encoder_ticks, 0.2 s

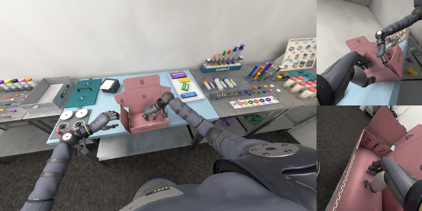R joints 27 25 -31 91 59 -73 -43, 518 -107 876, 1 0 -100, 33 94 1, 23, tips 15 28 123, 21 65 124, 4 67 124, -13 70 122, -28 72 110. L joints 12 30 -19 96 107 -51 -75, 505 88 962, 26 -66 -70, -26 65 -71, 33, tips 15 -22 125, 21 -70 125, 4 -71 125, -12 -72 122, -27 -74 109. Torso joints 784. Base. Head -19 50. Camera 121 -25 1492, 61 -21 -76, -33 -94 0
2356,2328,1690,3083,2718,1212,1564,23,15,28,123,21,65,124,4,67,124,-13,70,122,-28,72,110,2182,2392,1827,3137,3267,1473,1192,33,15,-22,125,21,-70,125,4,-71,125,-12,-72,122,-27,-74,109,784,0,0,2048,1829,2612

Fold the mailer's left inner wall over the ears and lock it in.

2352,2326,1688,3069,2718,1219,1553,31,15,24,124,21,69,125,4,69,125,-13,70,122,-28,72,110,2240,2366,1770,3111,3256,1453,1206,34,15,-22,125,21,-71,126,4,-71,125,-12,-72,122,-27,-74,109,783,0,0,2048,1831,2613
